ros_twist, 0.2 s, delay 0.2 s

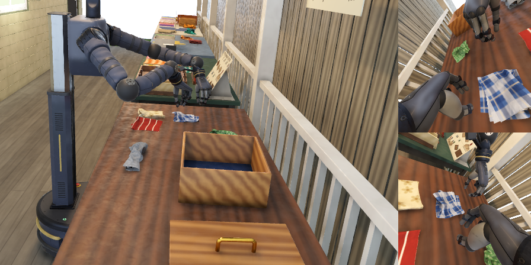R 494 -133 123, 0 0 -100, 70 72 0, 23, tips 15 28 124, 24 66 125, 7 66 125, -10 40 66, -22 39 59. L 618 30 94, 0 0 -100, -34 94 0, 32, tips 15 -23 124, 24 -70 125, 6 -70 125, -10 -40 66, -22 -39 59. Base. Camera 325 -2143 686, 13 93 -33, 99 -11 8

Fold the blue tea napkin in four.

right_twist: {linear: {x: 0.000, y: 0.000, z: 0.000}, angular: {x: 0.00, y: 0.00, z: 0.00}}
right_gripper: {position: 0.023}
right_thumb: {thumb_x: 0.000, thumb_y: 0.000, thumb_z: 0.000}
right_index: {index_x: 0.000, index_y: 0.000, index_z: 0.000}
right_middle: {middle_x: 0.000, middle_y: 0.000, middle_z: 0.000}
right_ring: {ring_x: 0.000, ring_y: 0.000, ring_z: 0.000}
right_little: {little_x: 0.000, little_y: 0.000, little_z: 0.000}
left_twist: {linear: {x: -0.011, y: -0.006, z: -0.069}, angular: {x: 0.03, y: -0.02, z: -0.66}}
left_gripper: {position: 0.032}
left_thumb: {thumb_x: 0.000, thumb_y: 0.000, thumb_z: 0.000}
left_index: {index_x: 0.000, index_y: 0.000, index_z: 0.000}
left_middle: {middle_x: 0.000, middle_y: 0.000, middle_z: 0.000}
left_ring: {ring_x: 0.000, ring_y: 0.000, ring_z: 0.000}
left_little: {little_x: 0.000, little_y: 0.000, little_z: 0.000}
cmd_vel: {linear: {x: 0.000, y: 0.000}, angular: {z: 0.00}}
